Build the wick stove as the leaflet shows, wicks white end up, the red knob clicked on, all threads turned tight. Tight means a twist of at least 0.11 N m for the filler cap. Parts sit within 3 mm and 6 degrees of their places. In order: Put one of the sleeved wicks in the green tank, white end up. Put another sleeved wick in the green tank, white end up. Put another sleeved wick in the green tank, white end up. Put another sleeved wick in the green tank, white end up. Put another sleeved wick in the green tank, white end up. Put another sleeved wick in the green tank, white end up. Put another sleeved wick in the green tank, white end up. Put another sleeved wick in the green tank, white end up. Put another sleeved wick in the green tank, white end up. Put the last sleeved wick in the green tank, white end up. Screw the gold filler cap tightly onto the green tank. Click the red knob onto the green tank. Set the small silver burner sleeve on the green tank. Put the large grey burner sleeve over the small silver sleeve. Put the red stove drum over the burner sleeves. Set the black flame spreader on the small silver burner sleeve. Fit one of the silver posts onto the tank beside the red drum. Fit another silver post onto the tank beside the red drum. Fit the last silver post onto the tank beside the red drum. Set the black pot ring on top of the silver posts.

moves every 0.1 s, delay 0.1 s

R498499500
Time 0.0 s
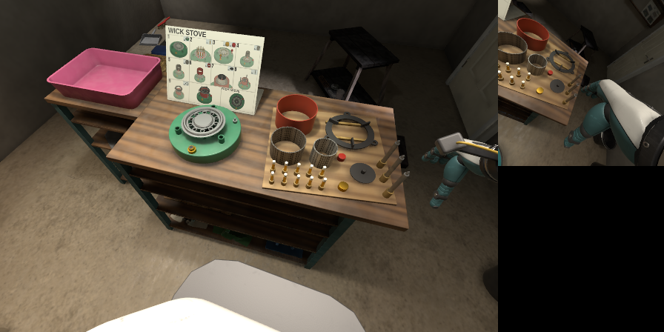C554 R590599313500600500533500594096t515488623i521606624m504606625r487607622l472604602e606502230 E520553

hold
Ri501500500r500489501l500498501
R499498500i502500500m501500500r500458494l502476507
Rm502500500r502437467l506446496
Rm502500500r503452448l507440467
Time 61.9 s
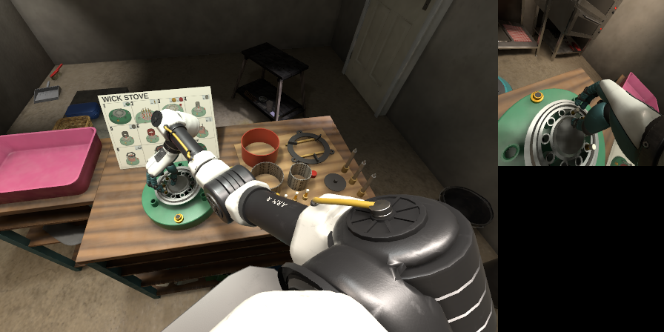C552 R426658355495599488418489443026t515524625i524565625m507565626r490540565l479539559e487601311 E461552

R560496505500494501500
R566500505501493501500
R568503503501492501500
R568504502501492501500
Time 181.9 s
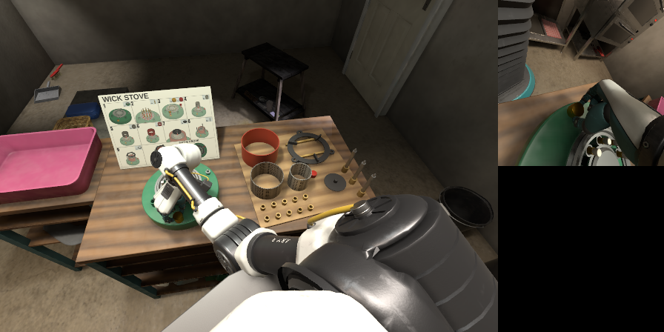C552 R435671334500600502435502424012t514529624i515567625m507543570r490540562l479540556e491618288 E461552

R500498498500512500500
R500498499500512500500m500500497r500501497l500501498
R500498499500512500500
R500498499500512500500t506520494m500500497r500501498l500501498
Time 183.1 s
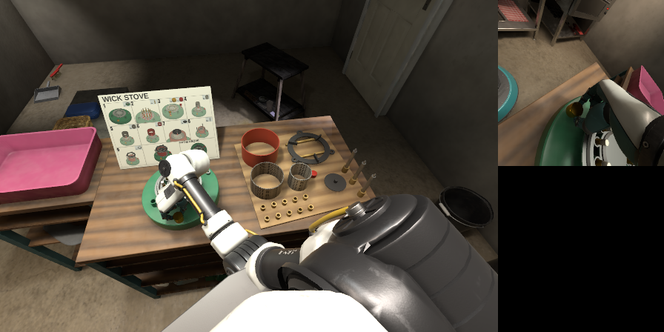C552 R435671334500600503412501453011t512530624i517567625m507545562r490543556l478542550e497623280 E461552

R501498496500508499500
R501498497500509499500t511519494i501483495
R501498497500508500500
R501498496500506500500
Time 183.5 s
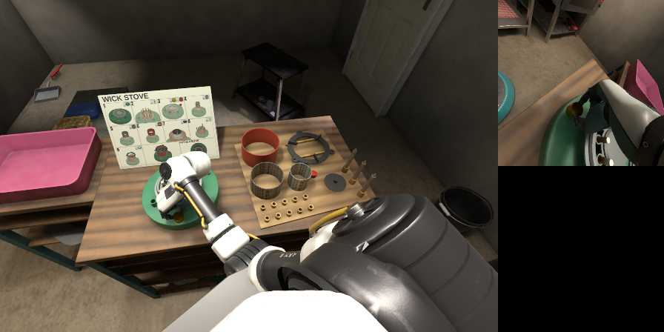C552 R435671334501600503408502460011t511530624i516566625m507545562r490543556l478542550e497624278 E461552

R501498496499505500500
R501498496499504500500
R501498496500504500500
R500498498501499500500
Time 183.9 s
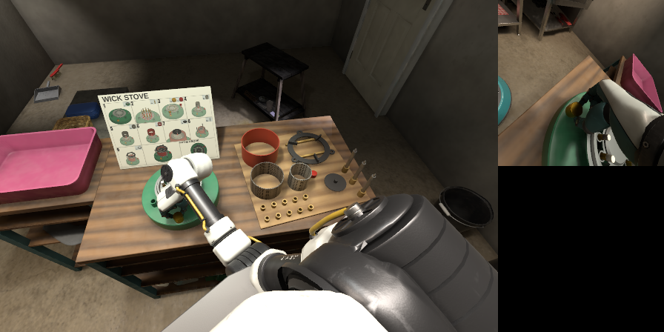C552 R435671335500600503405501467010t511530624i516566625m507545562r490543556l478542550e498625277 E461552

Rt513519494i502485495
hold
hold
hold
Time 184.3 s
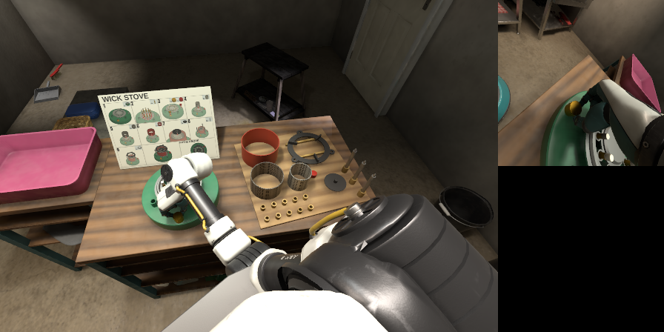C552 R435671335500600504406501466009t514531624i515564625m507545562r490543556l478542550e498625277 E461552

R500498498500500500500t509517494i502487496
hold
hold
Rt506516495
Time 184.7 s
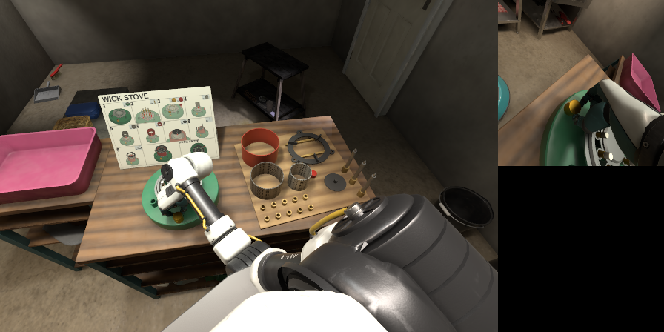C552 R435671336500600504406501466007t516533624i515564624m507545562r490543556l478542550e498624278 E461552

Rt506515495
Rt503507498i501494498
Rt500499500i500501500
Rt500498500i500502500
Rt501496500i500504500
Rt501490500i500509500m500499503r500499502l500499502
Rt501489500i500510501m500498507r500499504l500499503
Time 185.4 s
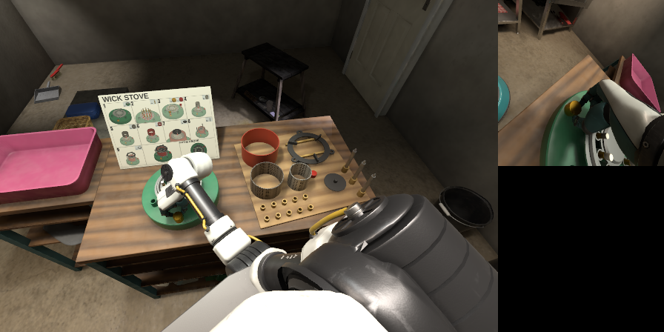C552 R435671336500600504406501466012t515529624i515567624m507545562r490543556l478542550e498624278 E461552

Ri500505501m500499508r500497505l501498506
Rt499497500m500499507r500499506l501499503
R500498498499497500500t499500500i500498500m500500505r500500504l501498503
R501498495499491499500i500499500r500501503l501499503
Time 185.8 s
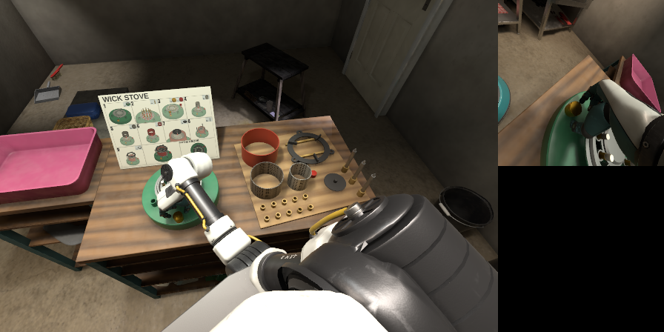C552 R435671336500600504406501466026t515519624i515575625m507543572r490540563l478540556e498624279 E461552

R501498495499487499500r500500502
R501499495499485500500r500500502l500500502
R500498497498485500500
R501498497498485500500l500500501
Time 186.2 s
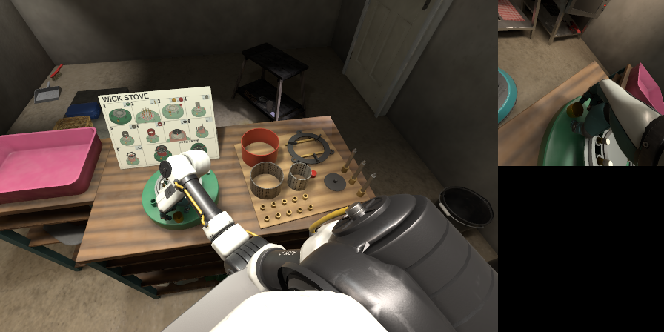C552 R435671335500600502412501453025t515519624i515574625m507543574r490541565l479539559e497623281 E461552

R500498497499485500500
R501498497499485500500
R500498497499486499500
R500498497499486499500
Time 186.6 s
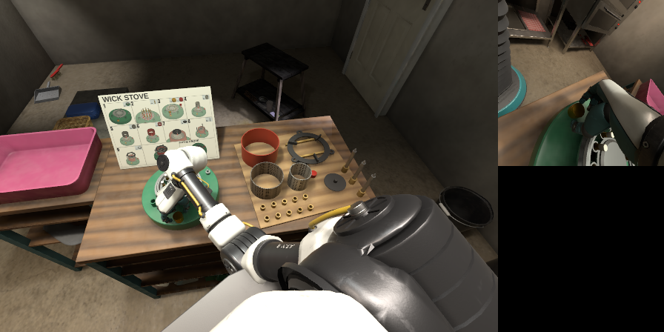C552 R436671334500600501423500436025t515519624i515574625m507543574r490541566l479539559e495621286 E461552

R500498497499489500500
hold
hold
hold
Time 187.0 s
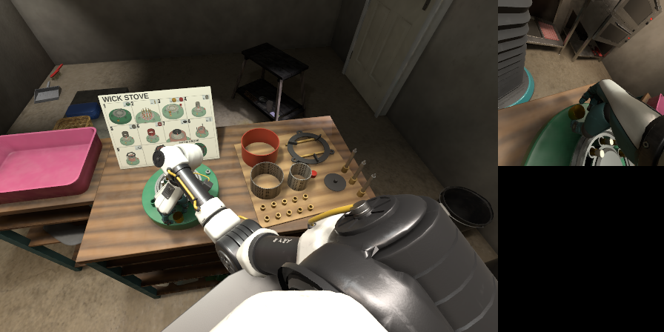C552 R436671333500600499433499426025t515519624i515574625m507543574r490541566l479539559e492619288 E461552

hold
Rt500504500i500495500
hold
Rt500504500i500495500
Rt500503500i500495500m499500501
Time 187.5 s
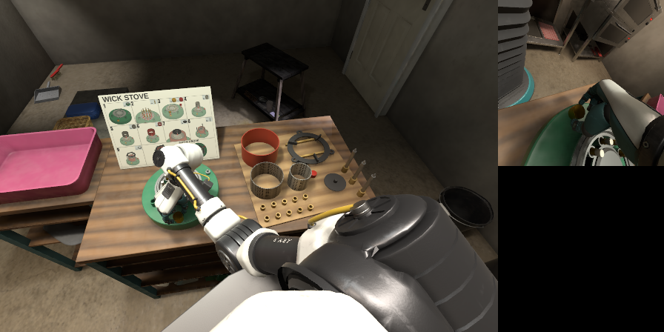C552 R436671333500600499433499426019t515523624i515570625m507543574r490541566l479539559e492619289 E461552

Rt500503500i500495500
Rt500503501i500499500
Rt500503500i500495499
Rt501510498i502487497m500500498r500500498l500500498
Rt501517495i503480494m500500497r500500497l501500497
Rt501519494i503479493m500500497r500500497
Rt501520494i503478493m500500497r500500497l501501497
R501498499500504499500m500500497r500500497
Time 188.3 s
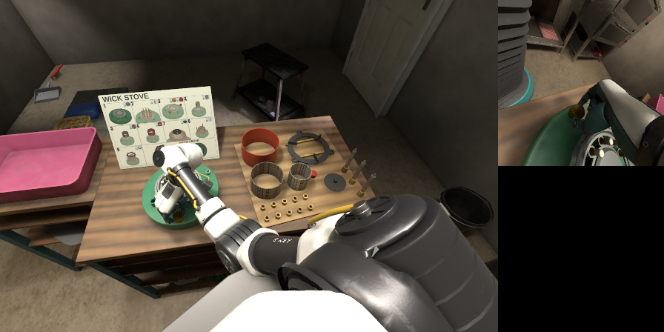C552 R436671333500600499433499426014t515526624i515567625m506543571r490541563l479539557e492619289 E461552

R501498499500507499500m500500497r500500497l500500498
R501498499500510500500m500500497r500500497l500500498
R501498499500510500500
R500498499500510500500t504519495m500500497r500501497l500501498
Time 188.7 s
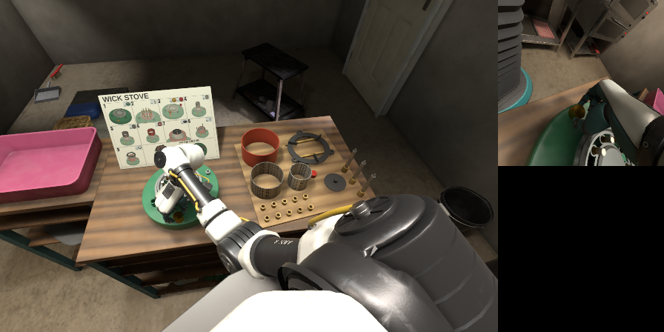C552 R436671333501600499427500431014t513526624i515567626m506543568r490541560l479540554e494620287 E461552

R500498499501510500500
R500498499501510500500t506519495m500501497
R500498499501510500500r500501499l500501499
R500498500500510500500
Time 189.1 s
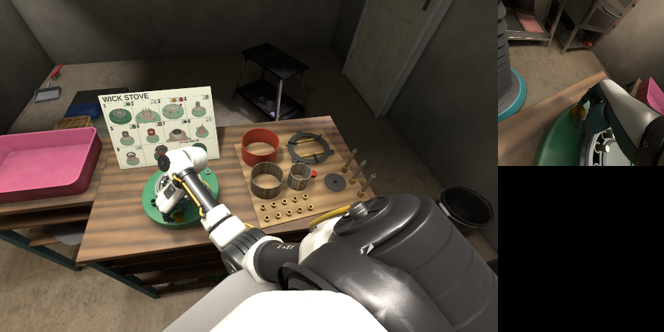C552 R436671333500600499419500441014t512526624i516567626m506544564r490541557l479541552e496622284 E461552

R500498500500510500500
R500498500500508500500t507520494m500501499r499501499
R500498500501506500500
R500498501501504500500
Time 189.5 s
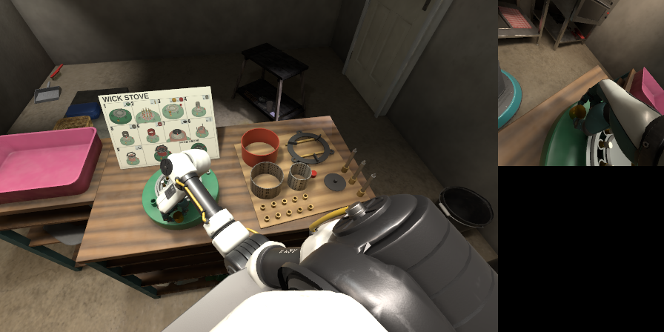C552 R436671333501600499413500451014t512526624i516566626m506545563r490542556l478541551e497623282 E461552

R500498501500504500500
R500499499500499500500t508519495
hold
hold
